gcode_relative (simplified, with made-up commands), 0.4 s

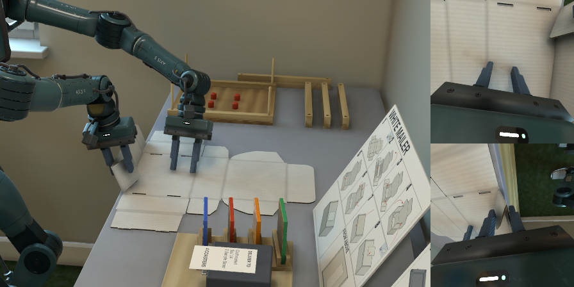R 439 -80 852, 21 16 -96, -98 0 -22, 29. L 570 20 818, -7 -42 -91, -98 17 0, 40. Base. Camera 801 -1561 1575, -9 91 -40, 99 11 2

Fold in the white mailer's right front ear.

T1 G91 G1 X2.5 Y4.1 Z-0.8 A-0.2 B0.8 C0.0 S0.0
T2 G91 G1 X-0.8 Y1.4 Z8.9 A0.0 B0.0 C0.0 S40.0
